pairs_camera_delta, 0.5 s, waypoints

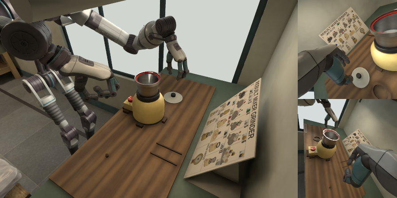R -155 2 546, 2 78 63, 96 -18 19, 5, tips 24 40 134, 26 77 136, 9 54 93. L 142 -137 903, 1 78 62, -62 -48 62, 47, tips 21 -24 153, 34 -93 155, 9 -91 154. Base. Camera 629, -2 -78 -62

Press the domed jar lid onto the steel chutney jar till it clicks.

R: position x=+0 y=+0 z=+0 rotation rx=-0.2 ry=-0.2 rz=+0.1 thumb thumb_x=+0 thumb_y=+0 thumb_z=+0 index index_x=+0 index_y=+0 index_z=+0 middle middle_x=+0 middle_y=+0 middle_z=-1 | L: position x=-1 y=+54 z=+38 rotation rx=-0.2 ry=-1.3 rz=-1.8 grip=-5 thumb thumb_x=+0 thumb_y=-2 thumb_z=+0 index index_x=+0 index_y=+4 index_z=+0 middle middle_x=+1 middle_y=+1 middle_z=+0 | base forward=+0 left=+0 turn_left=+0.0
